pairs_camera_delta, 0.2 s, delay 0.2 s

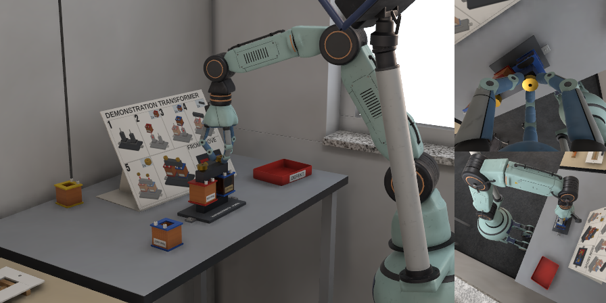R -17 13 2023, 0 96 27, 99 3 -11, 25, tips 0 -21 147, 17 10 147, -18 11 146. Base. Camera 717, -1 -96 -28

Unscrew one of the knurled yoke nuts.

position x=+0 y=+0 z=+0 rotation rx=-0.2 ry=-44.6 rz=-12.8 grip=-17 thumb thumb_x=+0 thumb_y=+7 thumb_z=-3 index index_x=-10 index_y=-7 index_z=-5 middle middle_x=+9 middle_y=-4 middle_z=-4 | base forward=+0 left=+0 turn_left=+0.0
